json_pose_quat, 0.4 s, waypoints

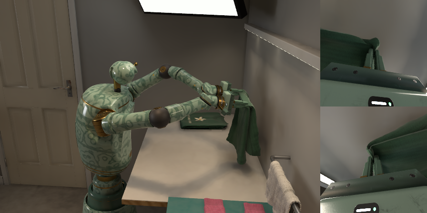R 778 -90 1208, 96 24 -14, -14 0 -99, 6. L 780 115 1211, 94 32 -12, 14 -2 99, 6. Base. Camera 518 -1578 1708, -11 94 -33, 99 11 -1
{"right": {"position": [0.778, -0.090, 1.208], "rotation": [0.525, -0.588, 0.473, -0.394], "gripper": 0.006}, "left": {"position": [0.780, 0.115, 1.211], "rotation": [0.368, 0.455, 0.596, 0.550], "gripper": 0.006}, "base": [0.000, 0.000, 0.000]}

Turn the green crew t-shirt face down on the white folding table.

{"right": {"position": [0.778, -0.088, 1.208], "rotation": [0.525, -0.588, 0.472, -0.395], "gripper": 0.005}, "left": {"position": [0.780, 0.116, 1.210], "rotation": [0.369, 0.454, 0.596, 0.550], "gripper": 0.005}, "base": [0.008, 0.057, 0.051]}
